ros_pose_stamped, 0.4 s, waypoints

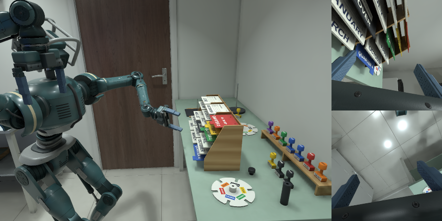R 356 -323 448, 0 0 -100, 0 100 0, 110. L 583 226 162, 96 -23 -15, 3 -44 90, 110. Base. Camera 878 -765 594, -33 88 -33, 94 33 -4
right_pose: {position: {x: 0.3562, y: -0.3225, z: 0.4475}, orientation: {x: 0.000, y: 1.000, z: 0.000, w: 0.000}}
right_gripper: {position: 0.1100}
left_pose: {position: {x: 0.5833, y: 0.2260, z: 0.1620}, orientation: {x: 0.681, y: 0.330, z: 0.507, w: 0.412}}
left_gripper: {position: 0.1100}
base: {forward: 0.0000, left: 0.0000, turn_left: 0.000}

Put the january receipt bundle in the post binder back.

right_pose: {position: {x: 0.3563, y: -0.3227, z: 0.4473}, orientation: {x: 0.000, y: 1.000, z: 0.000, w: 0.000}}
left_pose: {position: {x: 0.6120, y: 0.2597, z: 0.1204}, orientation: {x: 0.524, y: 0.514, z: 0.543, w: 0.409}}
base: {forward: -0.0002, left: 0.0001, turn_left: 0.000}
